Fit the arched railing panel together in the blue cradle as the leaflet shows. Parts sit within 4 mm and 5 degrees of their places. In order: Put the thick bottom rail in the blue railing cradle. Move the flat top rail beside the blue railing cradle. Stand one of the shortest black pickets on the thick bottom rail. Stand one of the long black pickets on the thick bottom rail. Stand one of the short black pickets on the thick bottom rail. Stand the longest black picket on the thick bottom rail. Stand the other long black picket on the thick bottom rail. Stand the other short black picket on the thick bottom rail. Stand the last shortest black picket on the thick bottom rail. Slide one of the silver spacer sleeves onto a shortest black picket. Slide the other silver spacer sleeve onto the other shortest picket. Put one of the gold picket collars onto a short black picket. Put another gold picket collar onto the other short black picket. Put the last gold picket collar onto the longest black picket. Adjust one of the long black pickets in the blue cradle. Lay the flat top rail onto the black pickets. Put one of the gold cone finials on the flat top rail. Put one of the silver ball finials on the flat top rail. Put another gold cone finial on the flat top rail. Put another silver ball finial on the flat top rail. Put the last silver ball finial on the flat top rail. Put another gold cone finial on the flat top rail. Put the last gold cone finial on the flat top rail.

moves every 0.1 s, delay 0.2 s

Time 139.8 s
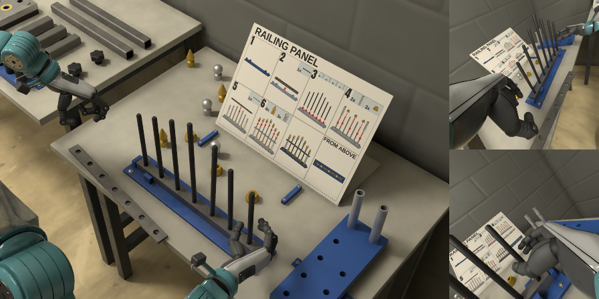C547 R512750429500512599600499500032t515523624i524570626m506570625e435758332 L416736496505597475402500480023t517480607i516426608m506457574e319689519

R509496489495499500500
R519491496491498500500
R529487502487498500500
R538484506484498500500
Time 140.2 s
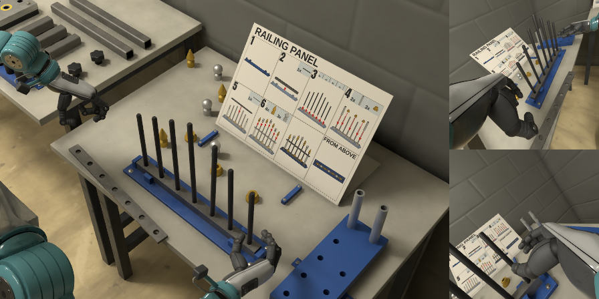C547 R515749422500517599600499501033t515523624i524570626m506571625e440755326 L416736496505597475402500480023t517480607i516426608m506457574e319689519

R542482509482497499500
R543481510481497499500
R543480510481497499500
R544480510481497499500
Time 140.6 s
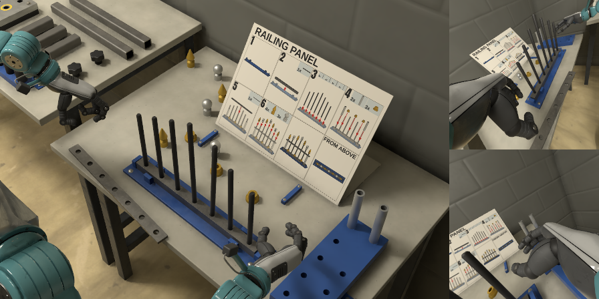C547 R531743425496539592600499505033t515523624i524570626m506571625e463748331 L416736496505597475402500479023t517480607i516426608m506457574e319689519

R545480510481497498500
R545480510482498498500
R544480510482498498500
R542482510481497497500
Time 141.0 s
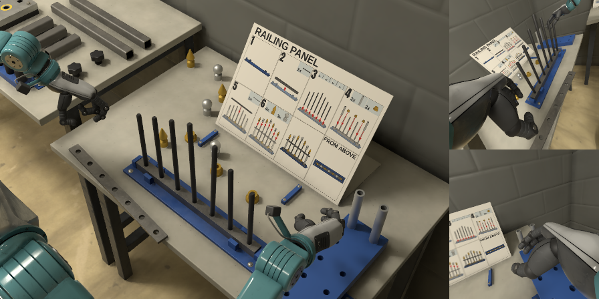C547 R549736428492562578600500510033t515523624i524570626m506571625e485732339 L416736496505597475402500479023t517480607i516426608m506457574e319689519

R541483511481497497500
R539484513482497497500
R537485513482497496500
R533489512483497496500
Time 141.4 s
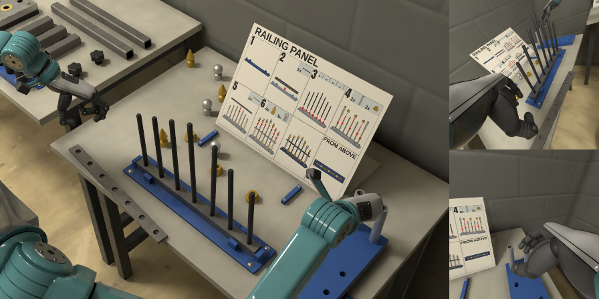C547 R567729431492581558599501514033t515523624i524570626m506571625e497717358 L416736496505597475402500480023t517480607i516426608m506457574e319689519

R529493511484498496500
R520500509488499497500
R512506507493499498500
R505513504496499498500
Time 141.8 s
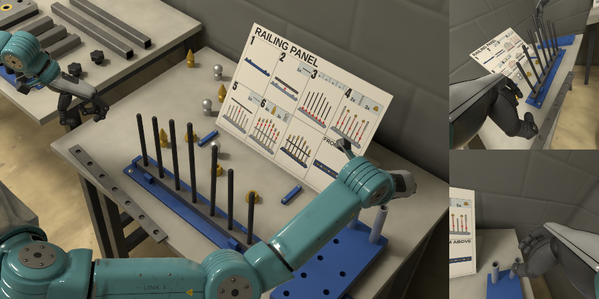C547 R581725434493592538599501517033t515523624i524570626m506571625e500700377 L416736496505597475402500480023t517480606i516426608m506457574e319689519

R502518503
R500521502
R500521501
R500520500
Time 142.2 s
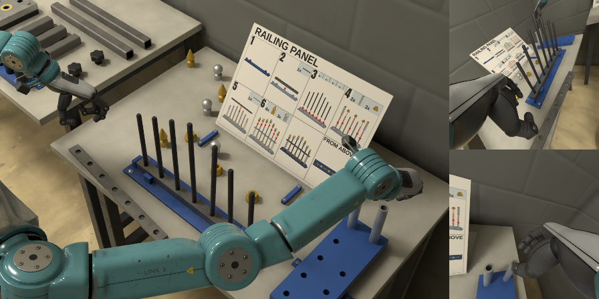C547 R583731435494594533598500518033t515523624i524570626m506571625e499701379 L416736496505597475402500480023t517480606i516426608m506457574e319689519

R500520500
R500519501
R500516501
R500509500
